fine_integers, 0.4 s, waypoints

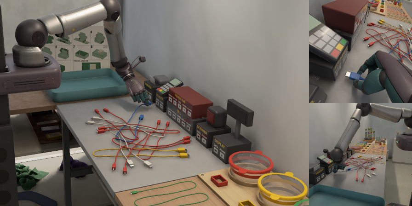R 602 157 34, 42 -2 -91, -6 -100 0, 6, tips 16 31 125, 16 58 126, 6 45 64, -10 43 56, -22 42 51. Base. Camera -226 -1654 799, 41 84 -36, 91 -42 4
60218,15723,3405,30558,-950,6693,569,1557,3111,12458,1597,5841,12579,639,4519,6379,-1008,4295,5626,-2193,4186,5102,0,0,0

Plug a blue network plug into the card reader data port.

61166,15578,3187,30424,-1802,6506,0,1731,4015,12241,1724,4968,12291,635,4521,6395,-1056,4271,5595,-2156,4183,5094,20,-17,0
